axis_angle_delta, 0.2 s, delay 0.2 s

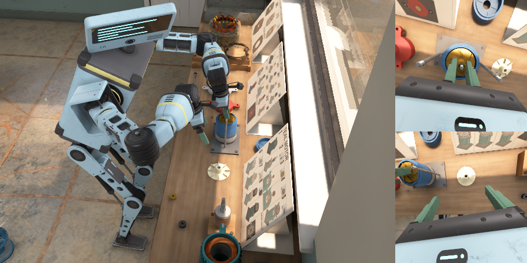R 445 -182 225, 33 7 -94, 18 -98 -2, 107. L 520 17 150, 24 1 -97, 3 -100 -1, 20. Base. Camera 581 -1389 1360, -10 72 -68, 99 13 0

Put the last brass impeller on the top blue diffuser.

right position: 0.0 0.0 0.0; gripper: 11.0
left position: 0.0 0.0 -0.1; rotation: 0.07 -0.97 0.24 0.2; gripper: 4.3
base: 0.0 0.0 0.0
